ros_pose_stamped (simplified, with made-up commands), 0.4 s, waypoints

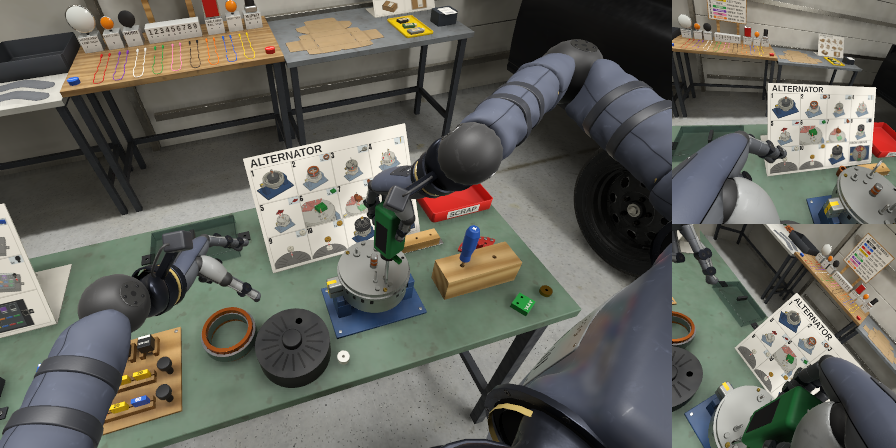R 427 -16 334, 1 1 -100, 100 5 1, 36, tips 14 20 124, 19 70 125, 4 71 125, -12 69 121, -28 68 109. L 523 209 302, -18 -68 -71, -97 26 0, 96, tips 15 12 123, 24 -102 126, 6 -106 125, -10 -40 66, -21 -39 60. Base. Camera 102 305 804, 58 -39 -71, -59 -80 -4
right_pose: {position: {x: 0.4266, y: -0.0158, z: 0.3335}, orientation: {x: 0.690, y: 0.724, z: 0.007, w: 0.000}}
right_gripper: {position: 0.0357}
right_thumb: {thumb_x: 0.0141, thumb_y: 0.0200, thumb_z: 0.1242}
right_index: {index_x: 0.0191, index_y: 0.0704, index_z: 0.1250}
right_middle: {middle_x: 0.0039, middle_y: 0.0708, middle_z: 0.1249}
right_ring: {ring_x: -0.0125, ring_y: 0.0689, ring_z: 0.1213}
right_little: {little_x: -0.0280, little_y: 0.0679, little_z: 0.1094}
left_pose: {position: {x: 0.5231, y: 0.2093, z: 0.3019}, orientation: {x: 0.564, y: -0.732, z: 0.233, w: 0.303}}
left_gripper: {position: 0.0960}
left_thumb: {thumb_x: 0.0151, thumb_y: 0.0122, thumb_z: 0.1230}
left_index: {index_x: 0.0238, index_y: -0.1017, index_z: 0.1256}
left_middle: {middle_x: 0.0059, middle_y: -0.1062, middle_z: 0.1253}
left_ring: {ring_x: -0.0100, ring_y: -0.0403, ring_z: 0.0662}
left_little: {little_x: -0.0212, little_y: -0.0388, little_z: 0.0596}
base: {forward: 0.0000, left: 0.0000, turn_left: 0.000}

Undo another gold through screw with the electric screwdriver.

right_pose: {position: {x: 0.4264, y: -0.0165, z: 0.3284}, orientation: {x: 0.689, y: 0.724, z: 0.008, w: -0.001}}
right_gripper: {position: 0.0209}
right_thumb: {thumb_x: 0.0162, thumb_y: 0.0613, thumb_z: 0.1090}
right_index: {index_x: 0.0194, index_y: 0.0476, index_z: 0.1172}
right_middle: {middle_x: 0.0044, middle_y: 0.0587, middle_z: 0.1212}
right_ring: {ring_x: -0.0111, ring_y: 0.0636, ring_z: 0.1194}
right_little: {little_x: -0.0278, little_y: 0.0683, little_z: 0.1093}
left_pose: {position: {x: 0.5229, y: 0.2087, z: 0.3019}, orientation: {x: 0.564, y: -0.732, z: 0.233, w: 0.303}}
left_thumb: {thumb_x: 0.0151, thumb_y: 0.0120, thumb_z: 0.1231}
left_index: {index_x: 0.0243, index_y: -0.1057, index_z: 0.1245}
left_ring: {ring_x: -0.0101, ring_y: -0.0404, ring_z: 0.0659}
left_little: {little_x: -0.0214, little_y: -0.0382, little_z: 0.0604}
base: {forward: 0.0002, left: 0.0000, turn_left: 0.000}
